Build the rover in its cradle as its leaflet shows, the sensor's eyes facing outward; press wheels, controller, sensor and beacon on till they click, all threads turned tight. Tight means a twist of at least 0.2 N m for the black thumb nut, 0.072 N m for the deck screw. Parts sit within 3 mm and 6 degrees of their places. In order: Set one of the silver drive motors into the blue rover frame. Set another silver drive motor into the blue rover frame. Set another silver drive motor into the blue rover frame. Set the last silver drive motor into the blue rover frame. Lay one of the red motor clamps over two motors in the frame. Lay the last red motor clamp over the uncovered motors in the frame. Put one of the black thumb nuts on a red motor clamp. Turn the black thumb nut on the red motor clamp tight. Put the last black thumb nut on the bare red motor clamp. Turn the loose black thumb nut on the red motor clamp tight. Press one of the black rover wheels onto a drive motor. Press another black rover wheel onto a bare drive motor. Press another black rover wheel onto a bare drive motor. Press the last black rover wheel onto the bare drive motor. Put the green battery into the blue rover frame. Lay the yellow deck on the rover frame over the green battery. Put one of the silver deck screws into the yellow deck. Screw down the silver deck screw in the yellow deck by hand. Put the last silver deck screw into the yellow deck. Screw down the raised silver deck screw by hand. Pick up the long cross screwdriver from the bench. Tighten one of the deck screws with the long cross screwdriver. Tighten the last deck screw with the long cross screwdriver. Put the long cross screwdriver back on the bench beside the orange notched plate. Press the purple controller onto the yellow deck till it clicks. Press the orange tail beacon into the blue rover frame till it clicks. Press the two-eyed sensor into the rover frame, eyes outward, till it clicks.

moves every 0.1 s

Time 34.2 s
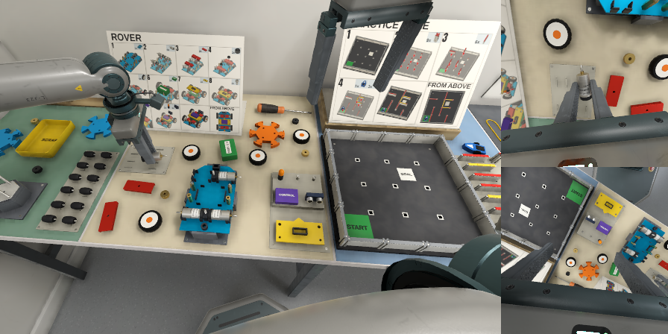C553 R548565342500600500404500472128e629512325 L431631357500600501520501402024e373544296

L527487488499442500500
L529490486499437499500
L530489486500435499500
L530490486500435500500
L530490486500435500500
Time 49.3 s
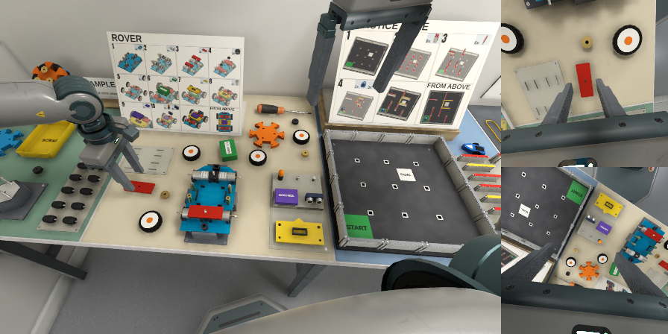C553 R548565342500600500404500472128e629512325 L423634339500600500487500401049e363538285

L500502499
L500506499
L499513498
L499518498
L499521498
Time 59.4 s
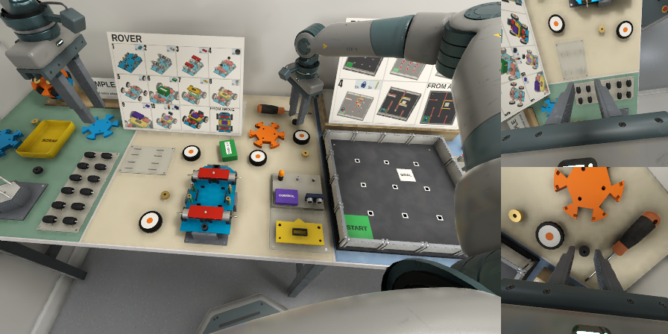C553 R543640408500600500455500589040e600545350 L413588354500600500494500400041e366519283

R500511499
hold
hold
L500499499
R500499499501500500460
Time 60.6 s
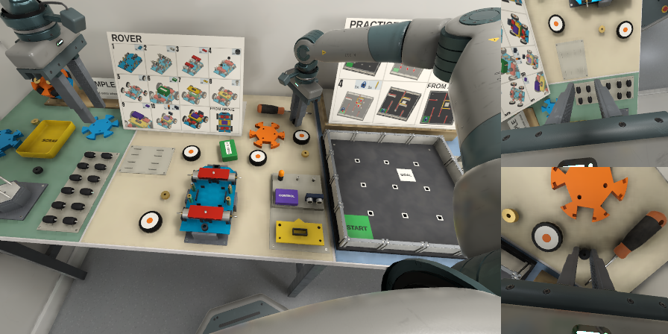C553 R543643408500600501455499589023e600547350 L413588354500600500494500400041e366519283

R500486498
R499479498500498500500
R493473492500491500500
R484472483499481500500
R471475470499467500500e495485501
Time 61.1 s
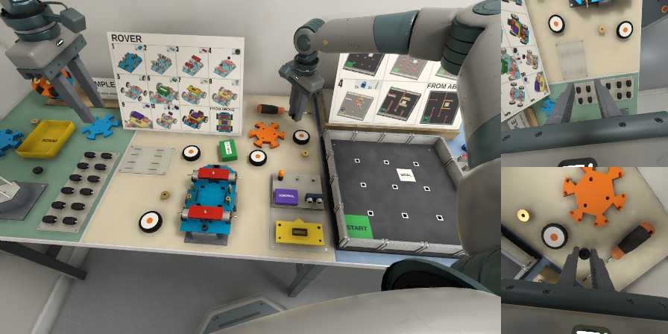C553 R540634405500600500445500583023e601543350 L413588354500600500494500400041e366519283

R460479459500454500500e491487503
R452483450500444500500e486489505
R448486446500438499500e483492506
R447488443499436499500e477493508
R446488443499435500500e473494509
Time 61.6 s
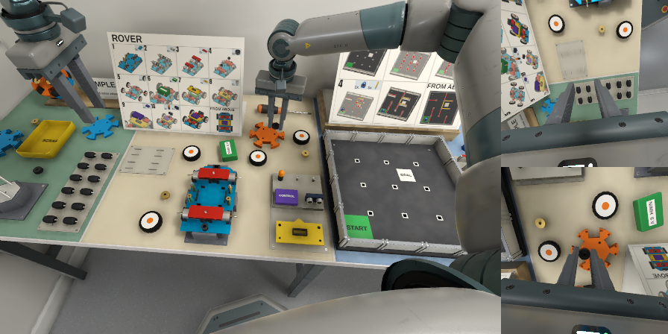C553 R521628385500600501402500518023e597538351 L413588354500600500494500400041e366519283

R446488443499435500500e467493510
R446488443499435500500e464493510
R446489443499435500500e460493510
R446489443499435500500 Le502498502
R446489443499435500500
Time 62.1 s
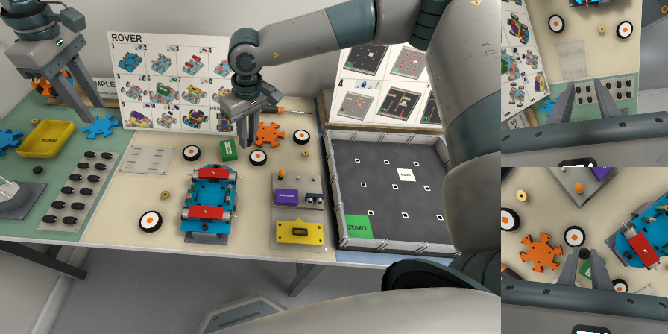C553 R499624363500600500427501432023e583534355 L413588354500600500494500400041e366518283

R447489444500435500500
R450491446500438500500
R454493451500444500500
R465496462499457500500
R476498473499470501500
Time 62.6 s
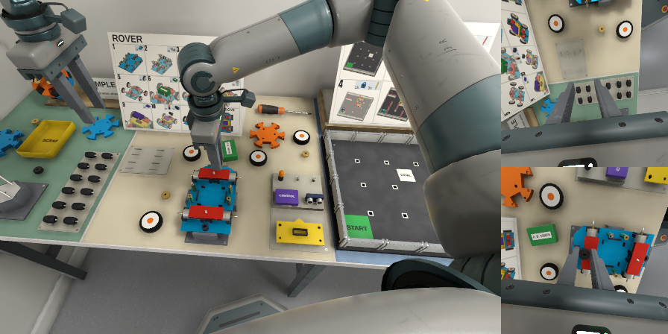C553 R481621343501600501496501400023e563533357 L413588354500600500494500400041e366518283

R487499485499483501500
hold
hold
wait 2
R501500500
hold
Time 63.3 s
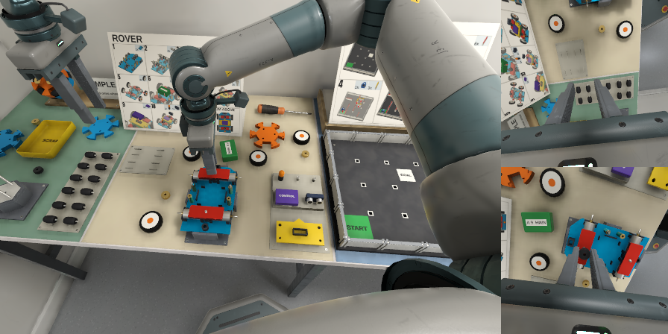C553 R478621341500600500506500400023e559534357 L413588354500600501494501400041e366518283

R502502501
R502503501501500500500
R501506500e498501500
R501507500
R501508499
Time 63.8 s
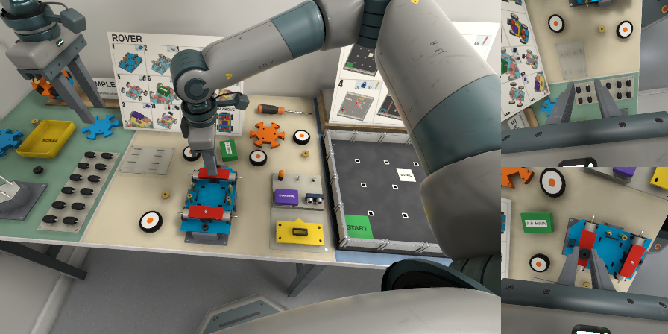C553 R478623341500600500506500400023e559534357 L413588354500600500494500400041e366518283

R501508499
R501507499
R501505499
hold
hold
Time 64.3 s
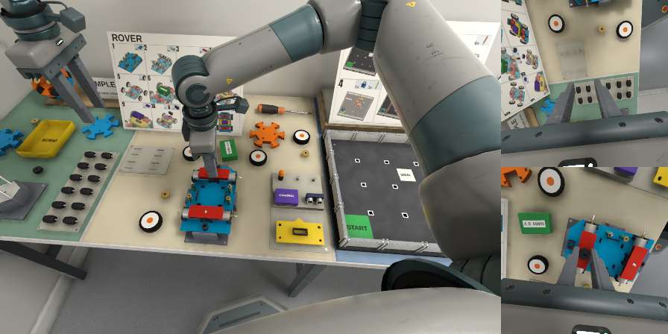C553 R478625341500600501506501400023e558535357 L413588354500600501494501400041e366518283

R501502500500512500504
R501501500500526500500
R501501500500545500500
R501501500500559500500e498501500
R501501500500568500500
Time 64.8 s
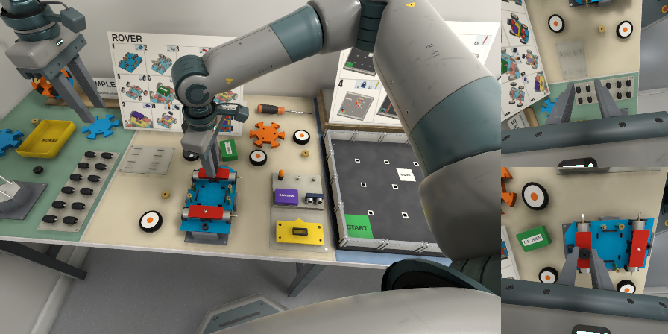C553 R478625341500600500467500406023e558536358 L413588354500600501494501400041e366518283

R501501500500572500500
R501501500500574501500e500501500
R501501500500574501500
R501501500500575500500
R501501500500574500500e500499500
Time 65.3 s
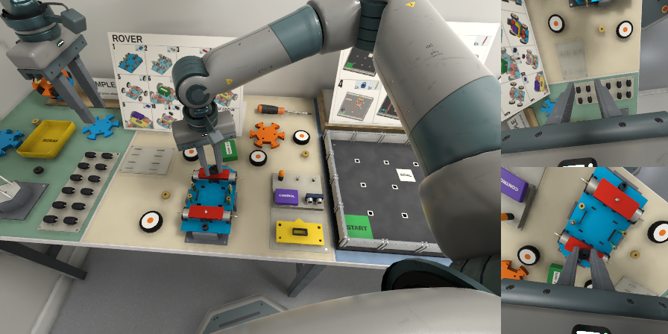C553 R478626341500600500402500478023e558536358 L413588354500600501494501400041e366518283

R501501500500574500500
R501501500501574501500
R501501500501575500500e499499500
R501501500501575500500
R501501500500575500500
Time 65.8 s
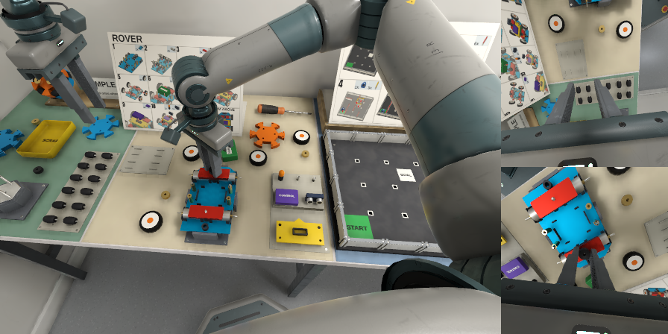C553 R478626341500600500431500573023e558534357 L413588354500600501494501400041e366518283

R501501500501574501500e500500500
R501501500501574501500
R501501500501574500500e500497500
R501501500500574500500
R501501500500574500500
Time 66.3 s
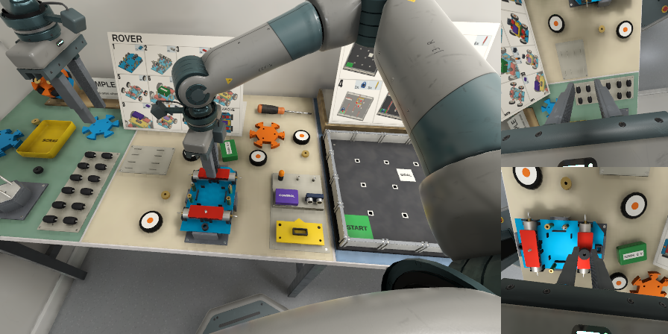C553 R478626341500600500527500596023e558533357 L413588354500600501494501400041e366518283

R501501500501574500500e499498500
R501501500501575500500
R501501499501575500500
R501501499501575500500e499498500
R501501499501574500500
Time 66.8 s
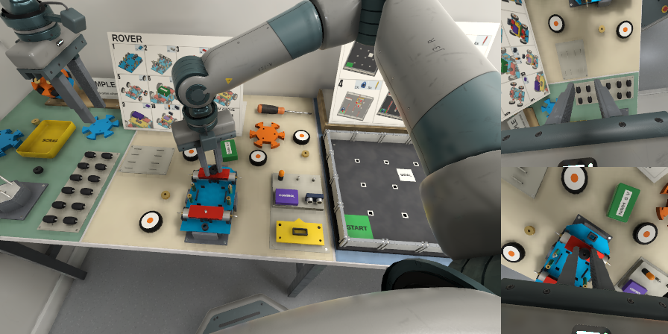C553 R478626341500600500597500525023e558532357 L413588354500600501494501400041e366518283

R501501499500574500500e497495499
R501501499500574500500
R501501499500574500500
R501501499500573500500
R501501499500558500500
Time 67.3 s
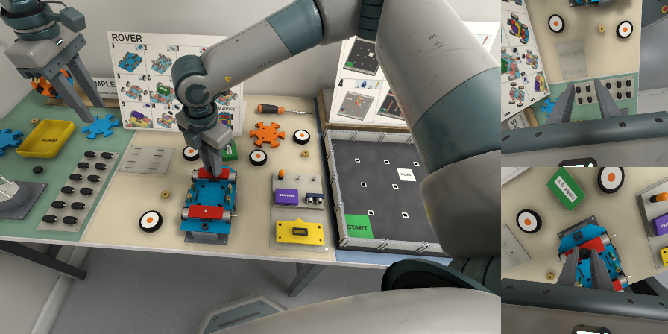C553 R478625341500600500572500430023e557530357 L413587354500600501494501400041e366518283

R501501499500536500500
hold
hold
hold
hold
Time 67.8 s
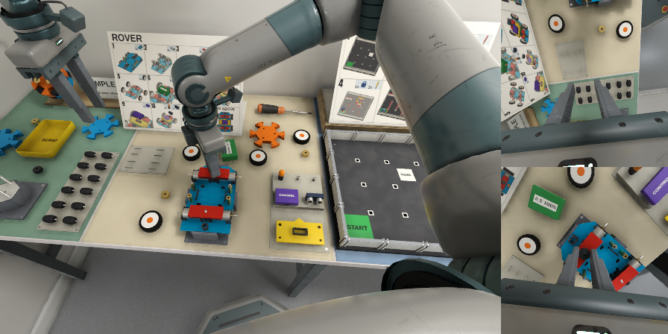C553 R478625341500600500547500412023e557530357 L413587354500600501494501400041e366518283

R501501499500488500510
R501501499500474500509
R501500499500455500500e501504501
R501499499500441500500
R501498499500432500500e502502501
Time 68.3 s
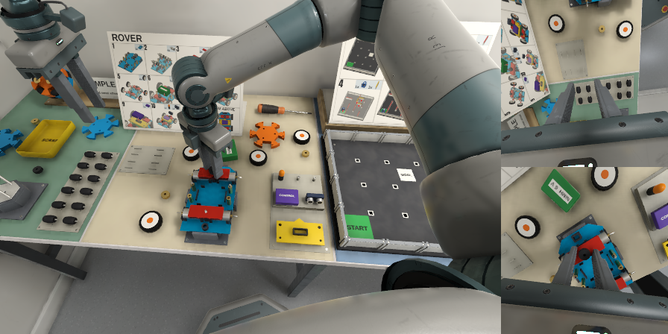C553 R478626341500600500578500438032e557531357 L413588354500600501494501400041e366518283

R501499499500428500500
R501499500500427500500
R501499500500426500500e500503500
R500499500500426500500
R500499499500426500500
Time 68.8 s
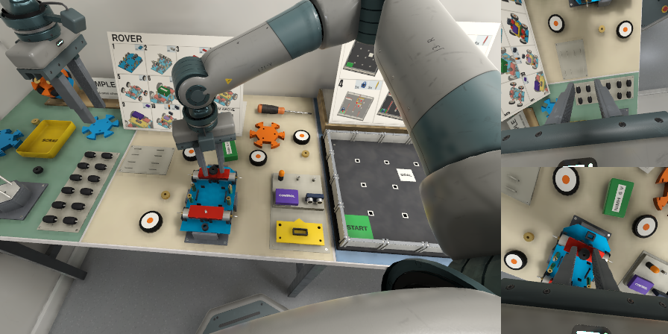C553 R478626341500600500594499534032e557532357 L413588354500600500494500400041e366518283

R500498499500426500500
R501499499500426500500e502504501
R501499499500426500500
R501500499500426500500
R501500499500426500500e500503500
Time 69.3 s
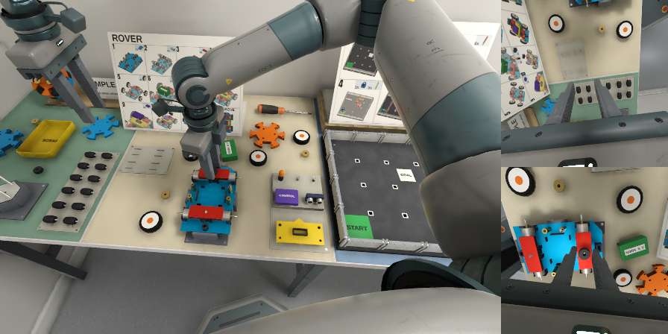C553 R478626341500600501518499598032e558534357 L413588354500600501494501400041e366518283

R501499499500426500500
R501499500500426500500
R501499499500426500500
R501499499500426499500e500504501
R501499499500426499500
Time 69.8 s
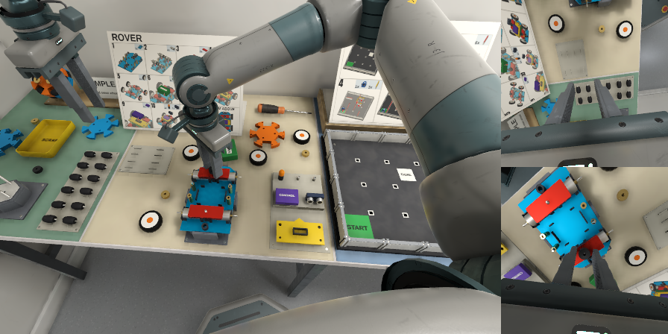C553 R478626341500600501424499565032e559534357 L413587354500600501494501400041e366518283

R501499499500426499500
R501500499500426500500e499502500
R501499500500426500500
R501499500500426500500
R501499499500426500500
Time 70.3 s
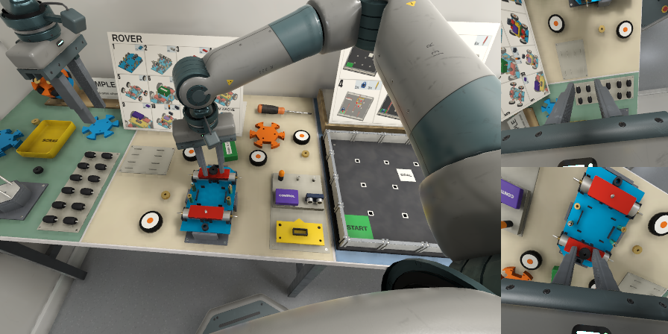C553 R478626341500600500405500468032e559535357 L413588354500600501494500400041e366518283

R501499499500426500500e499503500
R501499499500426500500
R500499499500425500500
R500499499500426500500
R501500499501442500500e498501500
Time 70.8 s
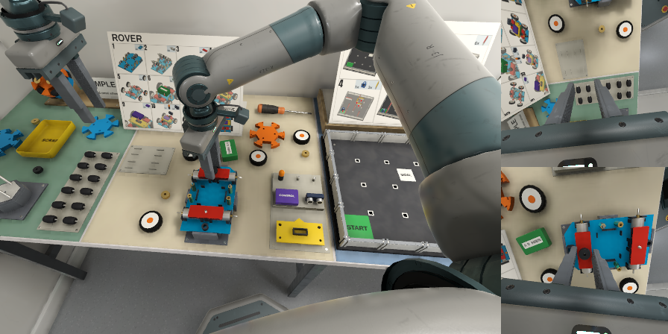C553 R478626341500600500480500402032e559536358 L413588354500600501494501400041e366518283

R501500499501465500500
R501499499
hold
hold
hold
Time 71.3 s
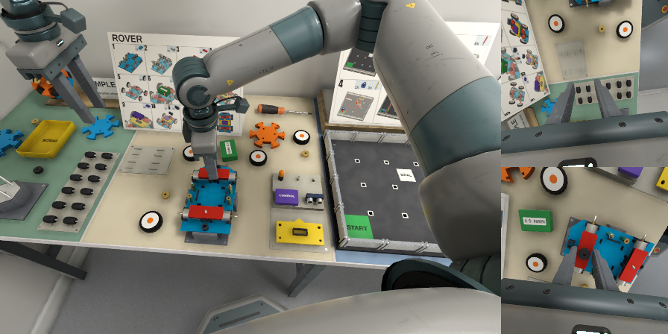C553 R478626341500600501511501401032e559536357 L413588354500600501494501400041e366518283

R501499500500512500485
R501499500500526500500
R501499500500545500500
R501499500500559500500
R501499500500568500500e499500500
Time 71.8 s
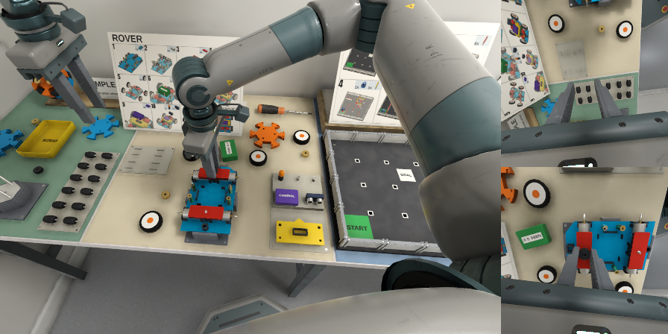C553 R478626341500600501471501404023e559536358 L413588354500600501494501400041e366518283

R501499500500572500500
R501499500500574500500e496497499
R501499500500574500500
R502499500500574500500
R502499500500574500500
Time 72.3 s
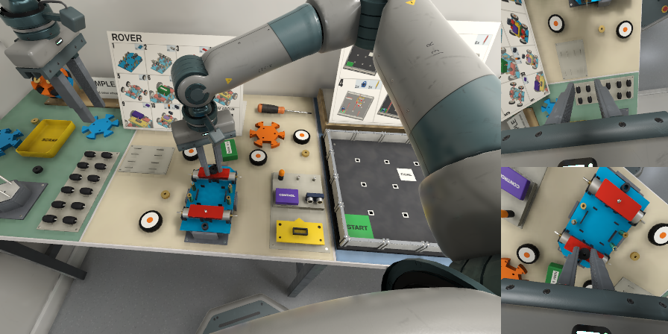C553 R478625341501600500403501475023e558535357 L413587354500600501494501400041e366518283

R502499500500574499500e499497500
R502499500500574499500
R502499500500574499500
R502499500500574499500
R503499500500574499500e501498500
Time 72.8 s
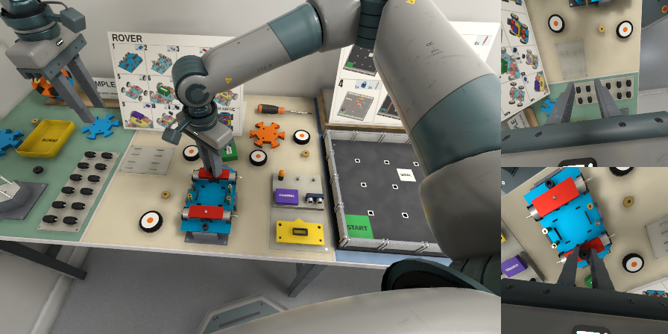C553 R478626341500600499429501571023e558534357 L413588354500600501494501400041e366518283

R503499500500574499500
R503499499500574499500e498494499
R503499499500574499500
R502499499500574499500
R502499499500574499500
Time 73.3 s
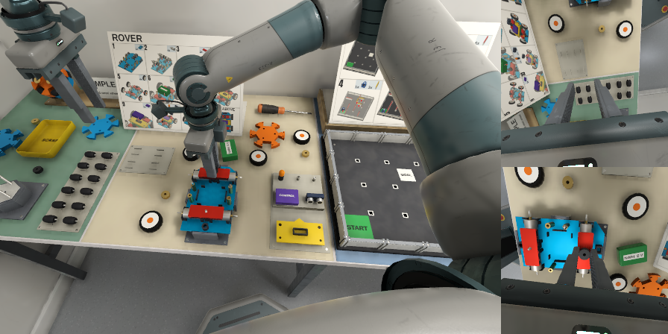C553 R478626341500600499525501597023e558532357 L413588354500600501494500400041e366518283

R502499499500574499500
R502499499500574500500e498495499
R502499499501574500500
R501499499501574499500
R501499499500574499500
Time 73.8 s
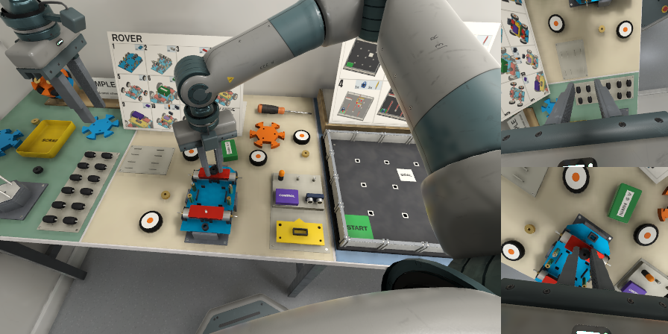C553 R479626341499600500596501528023e558531357 L413588354500600501494501400041e366518283

R501499499500574499500
R501499499500574500500e496495499
R501499499500575500500
R500499499500574500500
R500499499500558500500
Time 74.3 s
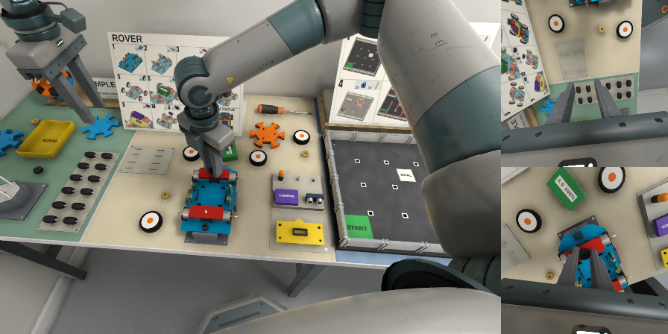C553 R479626341499600500572501431023e557529356 L413588354500600501494501400041e366518283

R500499499500535500500
hold
hold
hold
hold
